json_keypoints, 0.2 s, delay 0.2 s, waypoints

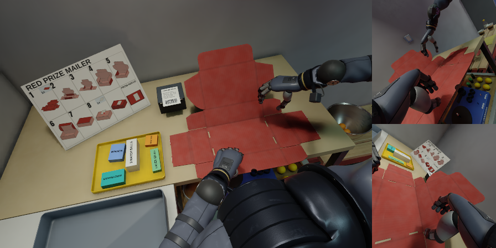R 536 -79 118, 17 18 -97, 65 71 25, 50, tips 15 14 124, 21 79 126, 4 79 125, -13 80 122, -28 82 109. L 371 124 54, 33 -29 -90, -67 61 -44, 17, tips 15 -31 124, 21 -63 125, 4 -63 125, -13 -64 122, -28 -66 109. Base. Camera 7 307 739, 66 -8 -75, -26 -96 -13
{"right": {"points": [515.2, -100.8, 234.6, 512.7, -104.1, 109.6, 558.7, -53.8, 127.2], "thumb": [15.3, 13.8, 124.3], "index": [20.9, 79.1, 125.6], "middle": [4.0, 79.3, 125.3], "ring": [-12.7, 79.8, 122.0], "little": [-27.8, 82.0, 109.5]}, "left": {"points": [331.5, 158.3, 162.1, 358.3, 134.9, 46.0, 383.2, 112.3, 62.3], "thumb": [14.7, -30.6, 124.3], "index": [20.8, -62.5, 125.4], "middle": [3.8, -63.4, 125.0], "ring": [-12.6, -63.7, 121.5], "little": [-27.9, -65.8, 109.0]}, "base": [0.0, 0.0, 0.000]}

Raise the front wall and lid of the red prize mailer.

{"right": {"points": [518.7, -19.9, 169.8, 501.7, -38.7, 46.4, 553.1, 17.4, 54.5], "thumb": [15.3, 10.7, 124.6], "index": [20.9, 82.1, 125.6], "middle": [4.0, 83.0, 125.3], "ring": [-12.2, 83.1, 122.1], "little": [-27.3, 85.2, 109.4]}, "left": {"points": [330.8, 165.8, 118.3, 341.0, 156.6, -7.8, 395.3, 105.2, 27.3], "thumb": [14.7, -7.6, 124.3], "index": [20.8, -84.6, 125.4], "middle": [3.8, -85.6, 125.0], "ring": [-12.8, -85.6, 121.7], "little": [-28.2, -87.7, 109.4]}}
